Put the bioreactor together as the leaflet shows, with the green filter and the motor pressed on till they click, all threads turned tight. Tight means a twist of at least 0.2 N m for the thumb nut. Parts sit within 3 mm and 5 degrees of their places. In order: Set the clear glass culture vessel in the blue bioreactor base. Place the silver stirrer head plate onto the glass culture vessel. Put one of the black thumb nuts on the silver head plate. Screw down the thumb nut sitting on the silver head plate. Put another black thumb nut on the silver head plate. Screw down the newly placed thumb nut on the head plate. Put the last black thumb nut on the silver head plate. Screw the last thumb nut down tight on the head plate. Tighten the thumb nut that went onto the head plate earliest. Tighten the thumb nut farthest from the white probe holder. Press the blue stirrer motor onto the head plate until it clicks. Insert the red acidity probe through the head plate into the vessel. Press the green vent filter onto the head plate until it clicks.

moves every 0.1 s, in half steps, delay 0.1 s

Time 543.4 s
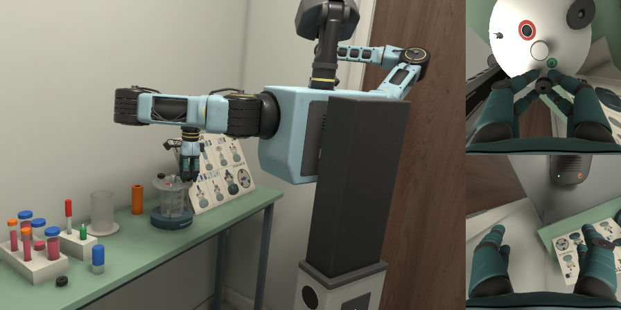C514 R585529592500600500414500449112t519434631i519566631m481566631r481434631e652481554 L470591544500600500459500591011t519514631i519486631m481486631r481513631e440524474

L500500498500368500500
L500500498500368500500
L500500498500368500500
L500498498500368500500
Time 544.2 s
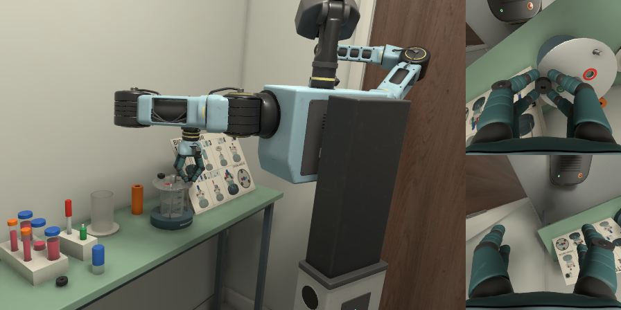C514 R585529592500600500414500449112t519434631i519566631m481566631r481434631e652481554 L470591544500600500413500451011t519514631i519487631m481486631r481513631e440526473

L500498498500548500500t500495500i500505500r500495500
L500498498500608500500t500495500i500505500m500505500r500495500
L502498498500628500500t500495500i500505500m500505500r500495500e500494502
L502500498500632500500t500498500i500502500m500503500r500499500
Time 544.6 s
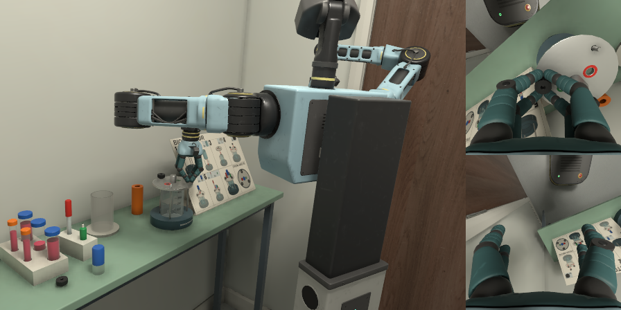C514 R585529592500600500414500449112t519434631i519566631m481566631r481434631e652481554 L470591544500600500403500476000t519507631i519492631m481492631r481508631e440526473

L502498498500632500500t500486492i500523487m500521488r500477487
L500500498500634500500t500473481i500540468m500538469r500460468
L500498498500634500500t500466472i500547450m500545452r500453450
L500498498500632500500i500546451m500542455r500455452e500490502
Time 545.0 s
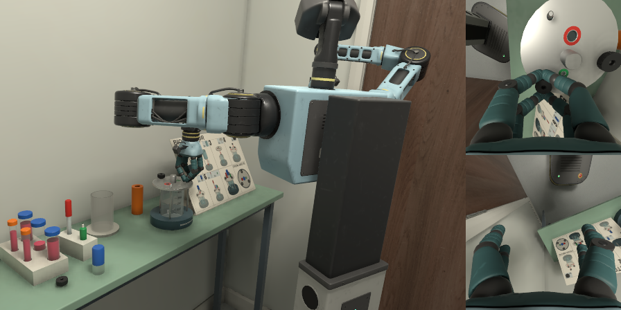C514 R585529592500600500414500449112t519434631i519566631m481566631r481434631e652481554 L470591544500600500417500556000t519502629i519495630m481498629r481504630e440525474

L500498498500632500500t499470476i500545452
L500498498500632500500t499472477
L500498498500634500500i500546451
L500498498500634500500
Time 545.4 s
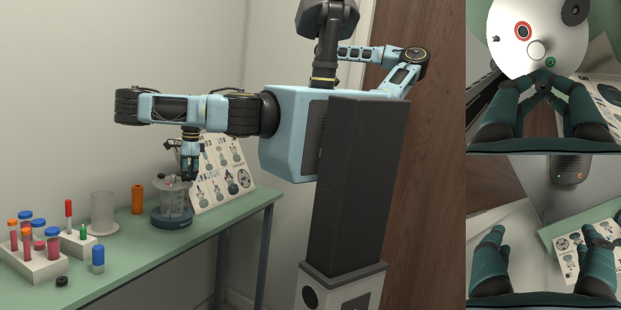C514 R585529592500600500414500449112t519434631i519566631m481566631r481434631e652481554 L470591544500600500486500599000t520500627i519494631m481498629r481505631e440524474

L500498498500632500500
L500498498502632500500i500547450r500454451
L500498498502632500500r500454450e500494500
L500498498500634500500t499472478i500547449m500539458
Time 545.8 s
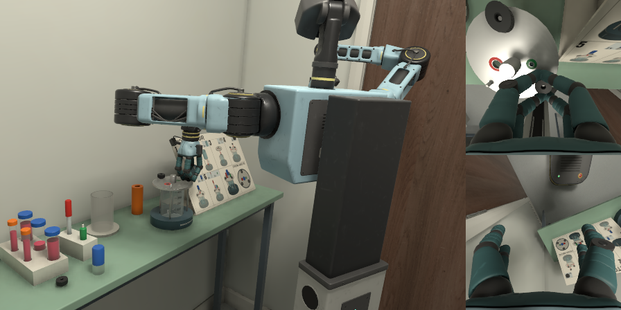C514 R585529592500600500414500449112t519434631i519566631m481566631r481434631e652481554 L470591544500600500564500577000t520500627i519493632m481500627r481505631e441525474

L500498498500634500500m500539459
L502498498500634500500
L502498498500632500500
L502498498500632500500e500494502
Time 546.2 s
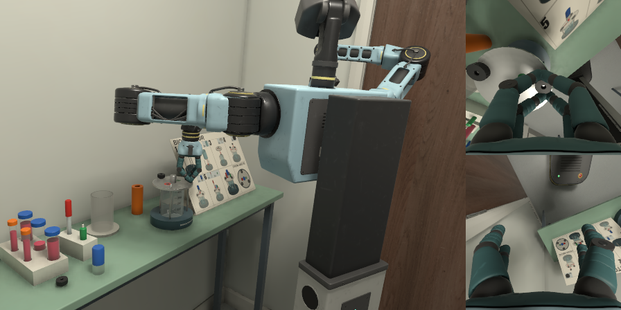C514 R585529592500600500414500449112t519434631i519566631m481566631r481434631e652480555 L470591544500600500600500504000t520500627i519493632m481500627r481506632e440524474

L502498498500632500500
L502498498500634500500
L502498498500634500500r500452448
L502498498500632500500
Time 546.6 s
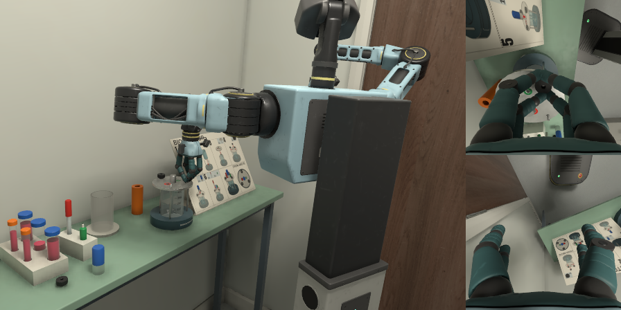C514 R585529592500600500414500449112t519434631i519566631m481566631r481434631e652481554 L470591544500600500570500428000t520500627i519493632m481500627r481507632e440523474

L502498498500632500500i500547450m500538460r500452449e501494506
L502498498500632500500t499480487i500540466m500530474r500460465
L502498498500626500500t499498498i500517488m500508494r500483488
L503500496500588500500t499511503i500496498m500489503r500504498
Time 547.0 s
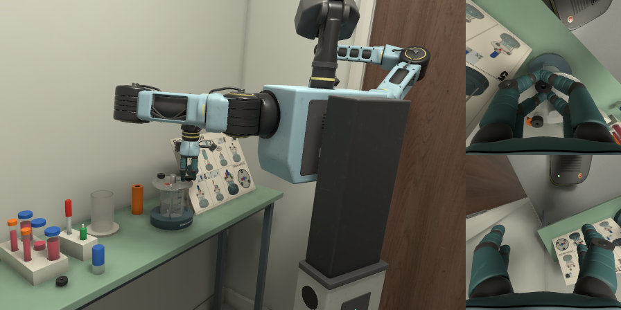C514 R585529592500600500414500449112t519434631i519566631m481566631r481434631e652481554 L470591544500600500494500400000t520501627i519493632m481500627r481508632e440523474

Lt499512504i500494499m500487504r500505499
Lt499512504
L500498498t500506502i500493502m500490503r500503500
Li500497501m500493502
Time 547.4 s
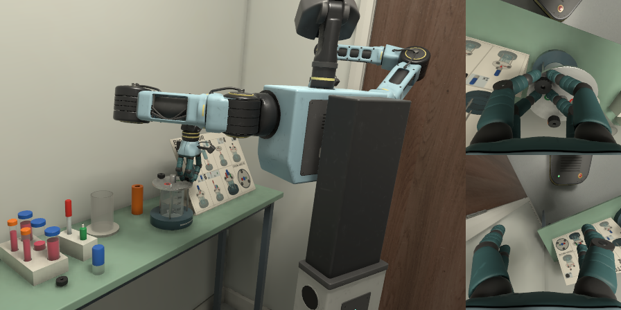C514 R585529592500600500414500449112t519434631i519566631m481566631r481434631e652481554 L470591544500600500467500406008t518513631i519488631m481489631r481512631e440523474

L500498498500492500500i500499500m500497500
L500500498500454500500t500499500m500501500
L500500498500410500500
L500500498500380500500
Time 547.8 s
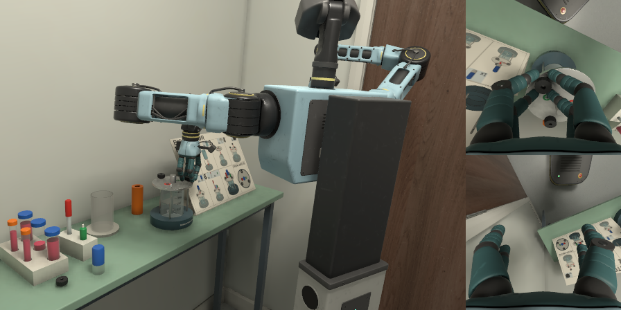C514 R585529592500600500414500449112t519434631i519566631m481566631r481434631e652481554 L470591544500600500482500402011t519514631i519486631m481486631r481513631e440523474

L500498498500370500500e501496506
L500498498500368500500
L500498498500368500500
L500500498500368500500
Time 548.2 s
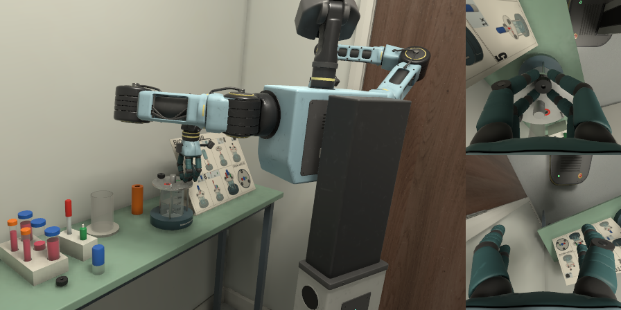C514 R585529592500600500414500449112t519434631i519566631m481566631r481434631e652481554 L470591544500600500559500419010t519513631i519486631m481487631r481513631e441523474

L500500498500366500500
L500498498500366500500
L500498498502368500500e500498500
L500498498502368500500
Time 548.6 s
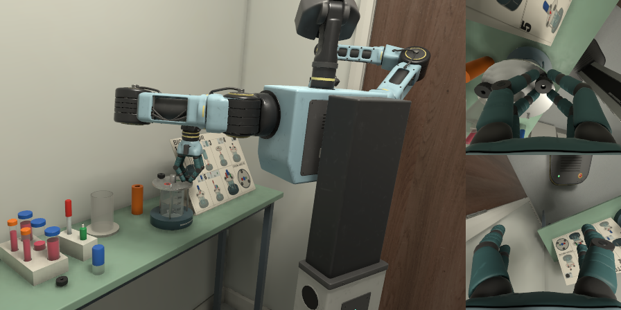C514 R585529592500600500414500449112t519434631i519566631m481566631r481434631e652481554 L470591544500600499600500490010t519513631i519486631m481487631r481513631e441524474

L502500498500368500500
L501500496500368500500
L500500498500368500500
L500498498500368502500
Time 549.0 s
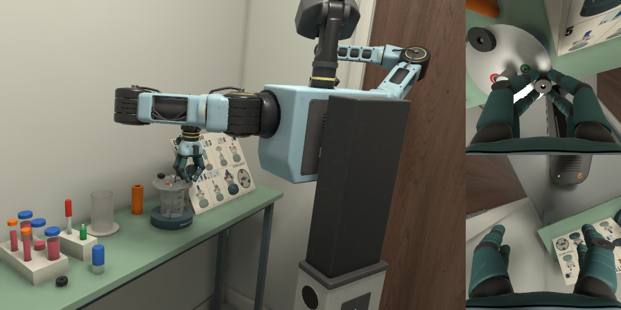C514 R585529592500600500414500449112t519434631i519566631m481566631r481434631e652481554 L470591544500600500574500567010t519513631i519486631m481487631r481513631e440524474

L500498498500366500500e501496506
L502500498500366500500
L500500498500368500500
L500498498500368500500
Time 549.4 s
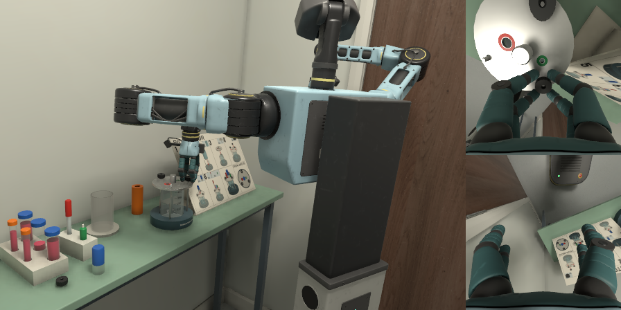C514 R585529592500600500414500449112t519434631i519566631m481566631r481434631e652481554 L470591544500600500500500600010t519513631i519486631m481487631r481513631e440524474

L500498498500368500500
L500500498500366500500
L501500496500366500500
L500498498500368500500e501500504
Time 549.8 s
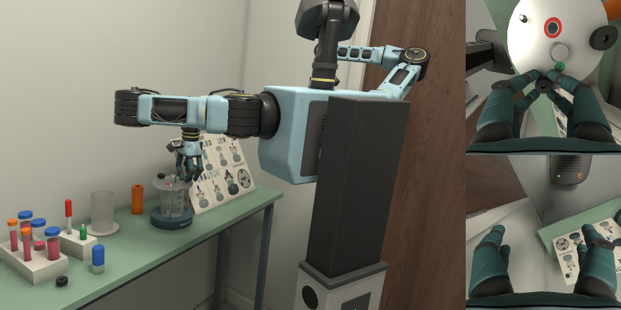C514 R585529592500600500414500449112t519434631i519566631m481566631r481434631e652481554 L470591544500600500426500567010t519513631i519486631m481487631r481513631e440525474

L502498498500368500500
L502500498500368500500
L500500498500368500500
L500500498500368500500
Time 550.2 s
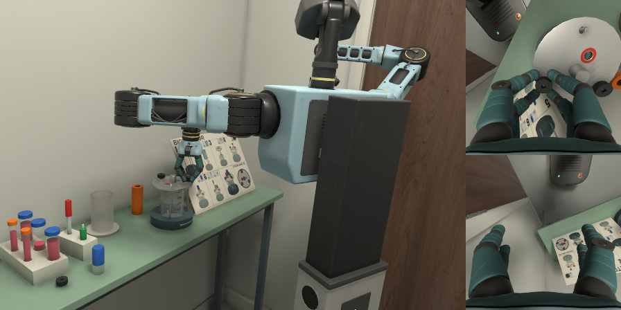C514 R585529592500600500414500449112t519434631i519566631m481566631r481434631e652481554 L470591544500600500400500490010t519513631i519486631m481487631r481513631e440525474

L500498498500382500500t500494500i500505500m500506500r500495500e500496502
L500498498500460500500
L500498498500548500500t500494500m500506500r500495500
L501500496500608500500t500495500i500505500m500506500r500495500
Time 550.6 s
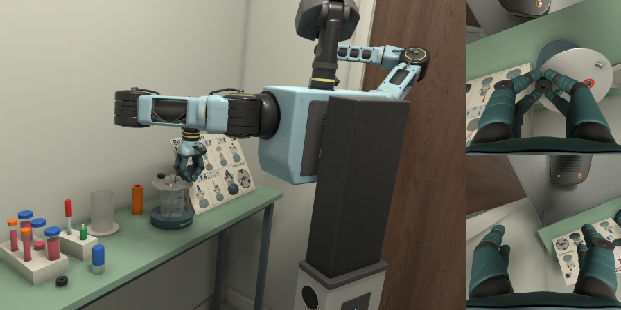C514 R585529592500600500414500449112t519434631i519566631m481566631r481434631e652481554 L470591544500600500418500443002t519508631i519490631m481491632r481510631e440525474

L500500498500628500500i500505500m500502500r500495500
L500500498500632500500t500498499i500501499m500502499r500498499
L502500498500632500500t500486492i500521489m500521488r500478488
L503500496500632500500t500474482i500538472m500538471r500462471e500490502
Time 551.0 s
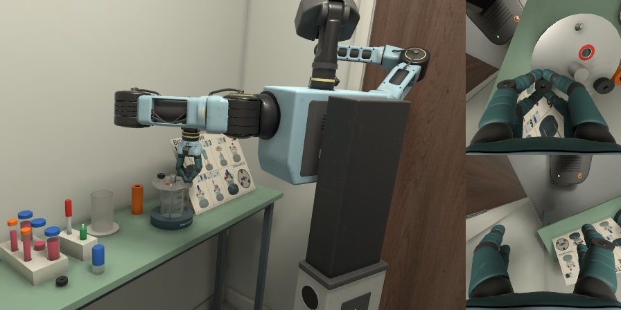C514 R585529592500600500414500449112t519434631i519566631m481566631r481434631e652481554 L470591544500600500402500518000t519505631i519492631m481494631r481507631e440526474

L503498496500634500500t500466471i500547452m500546450r500453451
L500498498500634500500m500545451
L500498498500634500500t499469474i500544453
L500498498500632500500i500545453
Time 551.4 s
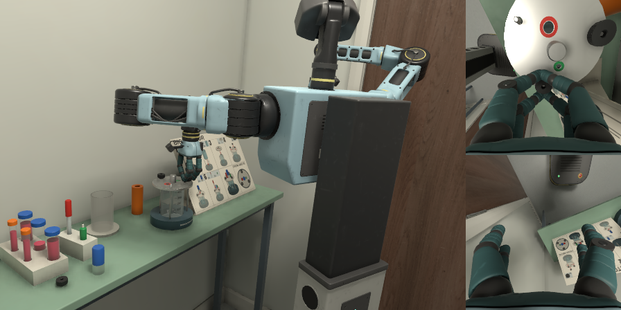C514 R585529592500600500414500449112t519434631i519566631m481566631r481434631e652481554 L470591544500600500447500585000t520500628i519494631m481497630r481506631e440524474

L500498498500632500500t499470476
L500498498500632500500
L500498498500632500500i500546452e500490502
L500498498500634500500
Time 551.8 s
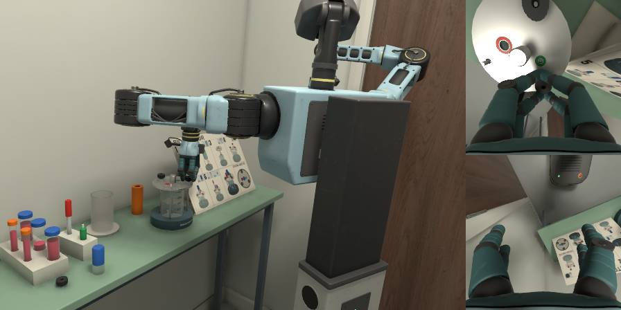C514 R585529592500600500414500449112t519434631i519566631m481566631r481434631e652481554 L470591544500600499527500596000t519500628i519493631m481497630r481506631e441525474

L500498498500634500500i500546451
L500498498500632500500
L500498498500632500500
L500498498500632498500
